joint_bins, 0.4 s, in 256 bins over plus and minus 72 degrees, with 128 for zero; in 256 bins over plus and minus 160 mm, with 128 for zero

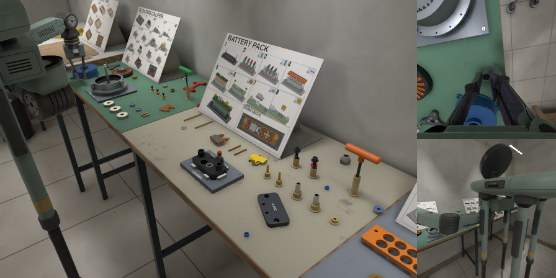R joints -109 99 85 83 82 96 125, 454 531 45, 0 0 -100, -99 17 0, 18. Torso joints 586. Base. Camera 91 -1032 572, 48 71 -52, 81 -58 -5

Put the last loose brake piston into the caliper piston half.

130 136 122 121 122 136 130 22 128 128 128 128
